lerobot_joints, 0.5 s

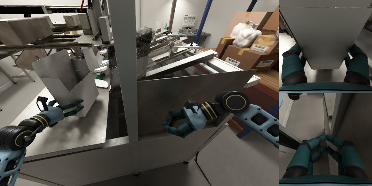R joints 25 68 -19 131 117 -71 43, 344 -117 141, -6 79 -61, 100 7 0, 0, tips 19 -5 130, 19 8 131, -19 7 130, -19 -6 130. L joints -21 30 30 137 -134 51 -92, 487 360 131, 95 -10 -31, -11 -99 0, 109, tips 19 63 132, 19 -63 132, -19 -58 132, -19 59 132. Torso joints 671. Base. Head 0 40. Camera 137 0 496, 77 0 -64, 0 -100 0
{"right_j1.pos": 24.7, "right_j2.pos": 68.2, "right_j3.pos": -18.8, "right_j4.pos": 131.5, "right_j5.pos": 116.8, "right_j6.pos": -71.1, "right_j7.pos": 43.5, "right_grip.pos": 0, "right_thumb_x.pos": 18.6, "right_thumb_y.pos": -5.0, "right_thumb_z.pos": 130.3, "right_index_x.pos": 18.6, "right_index_y.pos": 8.1, "right_index_z.pos": 130.6, "right_middle_x.pos": -18.6, "right_middle_y.pos": 6.8, "right_middle_z.pos": 130.4, "right_ring_x.pos": -18.6, "right_ring_y.pos": -6.5, "right_ring_z.pos": 130.5, "left_j1.pos": -21.2, "left_j2.pos": 30.2, "left_j3.pos": 30.4, "left_j4.pos": 137.3, "left_j5.pos": -134.0, "left_j6.pos": 50.7, "left_j7.pos": -91.7, "left_grip.pos": 98, "left_thumb_x.pos": 18.5, "left_thumb_y.pos": 62.9, "left_thumb_z.pos": 131.5, "left_index_x.pos": 18.6, "left_index_y.pos": -62.8, "left_index_z.pos": 131.7, "left_middle_x.pos": -18.6, "left_middle_y.pos": -58.0, "left_middle_z.pos": 131.5, "left_ring_x.pos": -18.6, "left_ring_y.pos": 58.8, "left_ring_z.pos": 131.6, "t1.pos": 670.9, "forward.pos": 0.0, "left.pos": 0.0, "turn_left.pos": 0.0, "pan.pos": -0.1, "tilt.pos": 40.0}

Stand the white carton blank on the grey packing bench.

{"right_j1.pos": 24.2, "right_j2.pos": 68.7, "right_j3.pos": -18.3, "right_j4.pos": 132.1, "right_j5.pos": 117.0, "right_j6.pos": -70.7, "right_j7.pos": 43.5, "right_grip.pos": 0, "right_thumb_x.pos": 18.6, "right_thumb_y.pos": -3.8, "right_thumb_z.pos": 129.2, "right_index_x.pos": 18.6, "right_index_y.pos": 5.1, "right_index_z.pos": 129.1, "right_middle_x.pos": -18.6, "right_middle_y.pos": 3.2, "right_middle_z.pos": 128.5, "right_ring_x.pos": -18.6, "right_ring_y.pos": -3.5, "right_ring_z.pos": 129.0, "left_j1.pos": -21.9, "left_j2.pos": 29.8, "left_j3.pos": 31.1, "left_j4.pos": 137.8, "left_j5.pos": -133.6, "left_j6.pos": 50.4, "left_j7.pos": -92.1, "left_grip.pos": 85, "left_thumb_x.pos": 18.5, "left_thumb_y.pos": 55.1, "left_thumb_z.pos": 133.9, "left_index_x.pos": 18.6, "left_index_y.pos": -49.4, "left_index_z.pos": 135.4, "left_middle_x.pos": -18.6, "left_middle_y.pos": -39.0, "left_middle_z.pos": 134.5, "left_ring_x.pos": -18.6, "left_ring_y.pos": 40.6, "left_ring_z.pos": 134.6, "t1.pos": 671.0, "forward.pos": -37.9, "left.pos": 12.5, "turn_left.pos": 0.5, "pan.pos": -0.1, "tilt.pos": 40.0}
